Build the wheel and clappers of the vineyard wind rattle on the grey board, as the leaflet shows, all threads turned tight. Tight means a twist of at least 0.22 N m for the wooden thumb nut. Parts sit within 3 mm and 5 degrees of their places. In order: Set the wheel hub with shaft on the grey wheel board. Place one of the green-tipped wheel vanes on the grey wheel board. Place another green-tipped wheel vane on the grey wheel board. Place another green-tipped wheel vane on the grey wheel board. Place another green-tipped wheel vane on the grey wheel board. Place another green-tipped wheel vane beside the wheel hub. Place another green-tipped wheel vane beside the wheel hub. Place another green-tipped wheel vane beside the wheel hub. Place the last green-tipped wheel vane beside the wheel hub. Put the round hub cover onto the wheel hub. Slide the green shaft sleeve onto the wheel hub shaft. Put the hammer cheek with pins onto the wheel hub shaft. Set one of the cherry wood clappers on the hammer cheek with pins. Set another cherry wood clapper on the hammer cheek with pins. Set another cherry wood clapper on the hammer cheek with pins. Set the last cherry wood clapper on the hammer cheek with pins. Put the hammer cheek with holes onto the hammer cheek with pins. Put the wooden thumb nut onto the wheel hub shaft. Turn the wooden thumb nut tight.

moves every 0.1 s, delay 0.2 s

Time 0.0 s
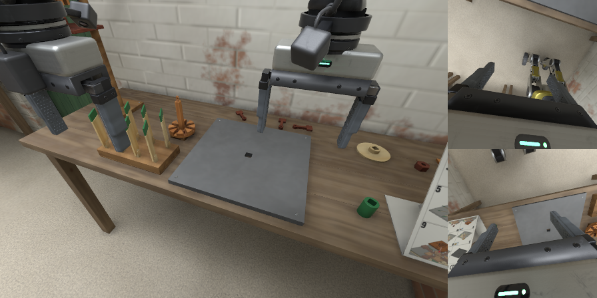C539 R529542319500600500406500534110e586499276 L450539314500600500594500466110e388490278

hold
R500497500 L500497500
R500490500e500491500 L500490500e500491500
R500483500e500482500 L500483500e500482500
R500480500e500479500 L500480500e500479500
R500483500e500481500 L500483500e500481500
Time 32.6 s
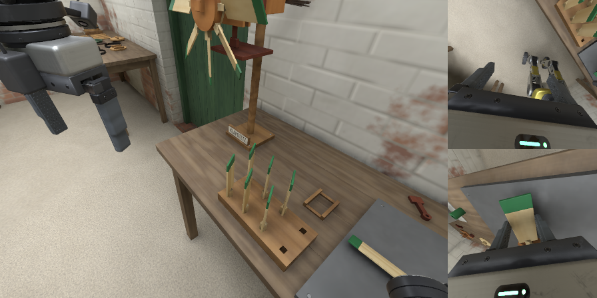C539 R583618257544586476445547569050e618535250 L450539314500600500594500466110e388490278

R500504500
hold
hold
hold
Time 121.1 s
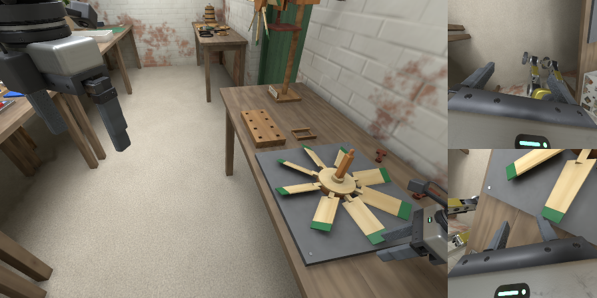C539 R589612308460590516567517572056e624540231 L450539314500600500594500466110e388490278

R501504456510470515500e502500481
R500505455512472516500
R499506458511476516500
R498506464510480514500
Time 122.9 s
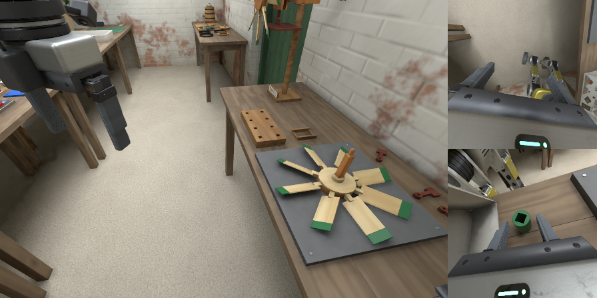C539 R582621270422562491489500599056e624545215 L450539314500600500594500466110e388489278

R494505500
hold
hold
R500500500499500500460
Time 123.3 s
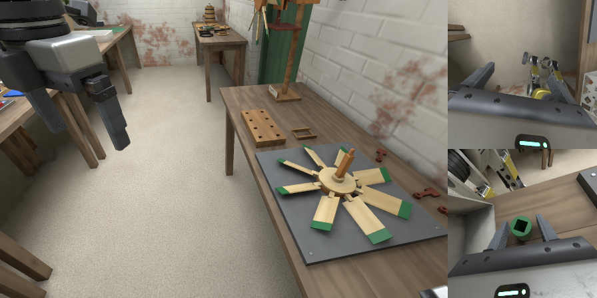C539 R578624269422562491489500599056e624547216 L450539314500600500594500466110e388489278

R500500500499500500460
R500500500500500500460
R500499499500500500490
R500499499500500500490
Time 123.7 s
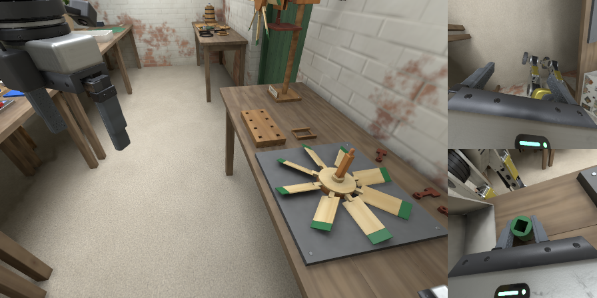C539 R578624269422562491489501599035e624547217 L450539314500600500594500466110e388489278

R500500500500500500490
hold
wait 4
R500490500
R501481501
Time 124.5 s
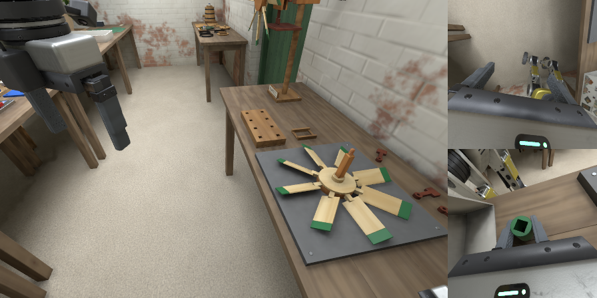C539 R578624269422562491489500599035e624547216 L450539314500600500594500466110e388489278

R501481506497501497500
R502485512493503494500
R503487520488505490500
R504486527484508486500
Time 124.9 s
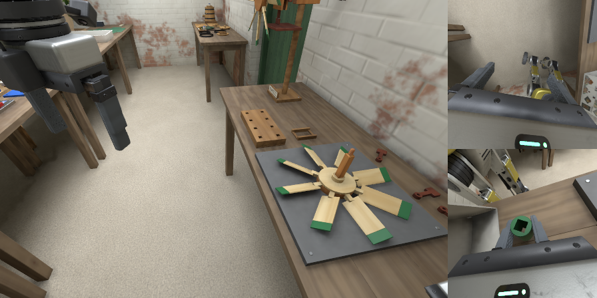C539 R578618270423563490489502599035e624544215 L450539314500600500594500466110e388489278

R506484535482513481500e499491532
R507482541481517477500e497488538
R508482544483520475500
R508483544486523474500
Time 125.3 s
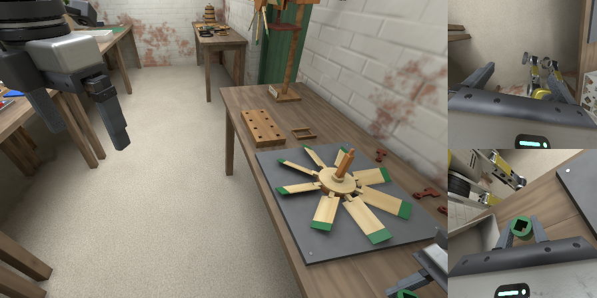C539 R580612282436575484505526597035e624542225 L450539314500600500594500466110e388489278

R509483543490526473500
R509483543494528473500
R508483543498529474500
R508484543501530475500
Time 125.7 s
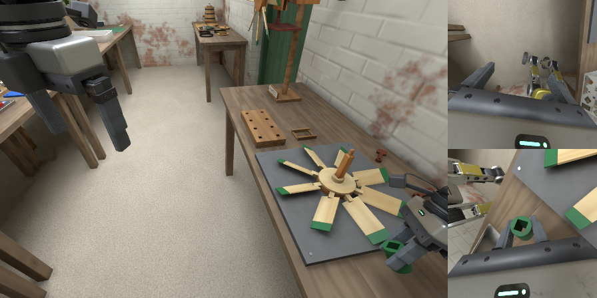C539 R584604301463591483549535580035e621537242 L450539314500600500594500466110e388490278

R509483543505531477500
R509483542509532478500
R508483542513532480500
R507483541517532482500
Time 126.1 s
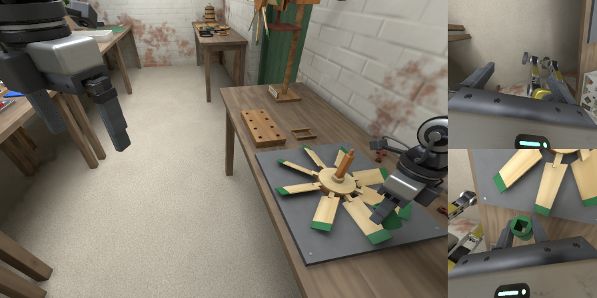C539 R588597320495600493588508548035e614530257 L450539314500600500594500466110e388490278

R507482541520532484500e483487519
R506482540523531486500
R506482539526529489500
R505483538529528491500
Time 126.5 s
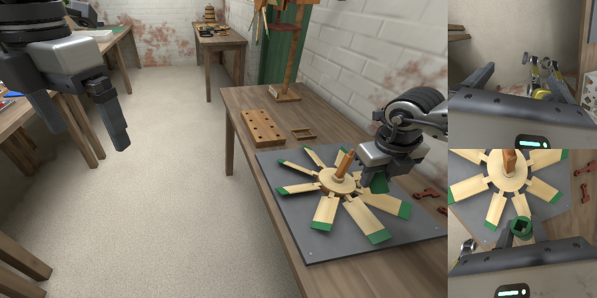C539 R591589339524596512597476498035e607524267 L450539314500600500594500466110e388490278

R505484537530526493500
R504485534530523496500
R503488529528518498500
R502491523524514499500
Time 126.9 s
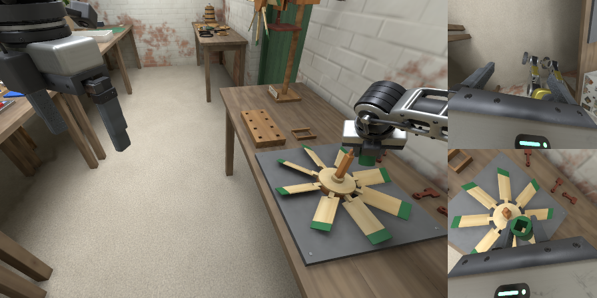C539 R594581356548580535581474448035e599523274 L450539314500600500594500466110e388490278

R501497516518509500500
R501500510511506500500
R501501505505503500500
hold
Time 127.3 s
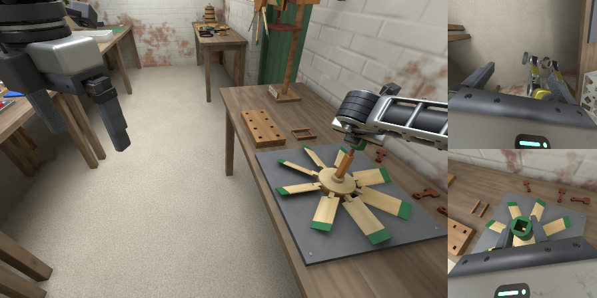C539 R595577366558565548567494426035e595526277 L450539314500600500594500466110e388490278

hold
hold
hold
R500506500500499500500
R500513499501499500500
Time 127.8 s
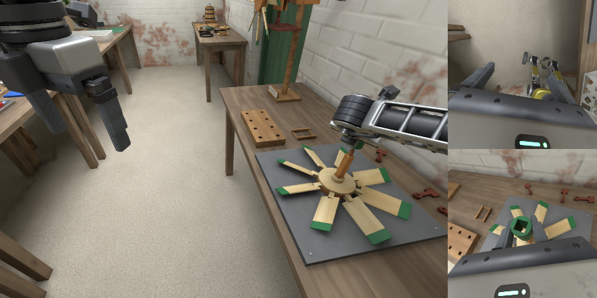C539 R595577368560562551565499424035e594527278 L450539314500600500594500466110e388490278

R500516499501499500500
R500515500
R500512500
R500509500
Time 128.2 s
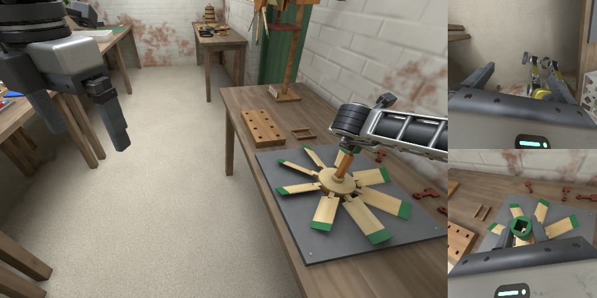C539 R595582368560561552566500424035e595530277 L450539314500600500594500466110e388490278

R500508500
R500509500
R500510500
R500512500
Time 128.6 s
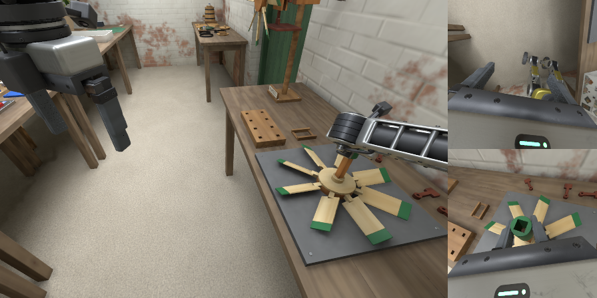C539 R595586368560561552566500425035e594532278 L450539314500600500594500466110e388490278

R500518500
R500525500e495509501
R500529500
R500529499
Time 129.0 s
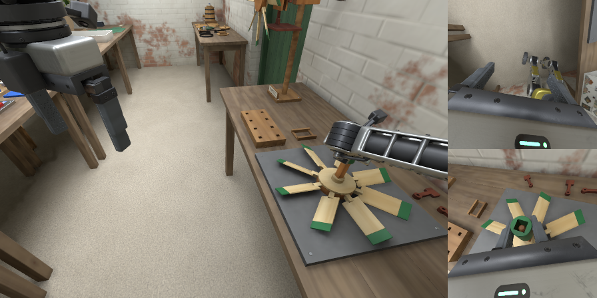C539 R595591368560561552566500424035e593535278 L450539314500600500594500466110e388490278

R500525500
R500519500
R500512499
R500508499
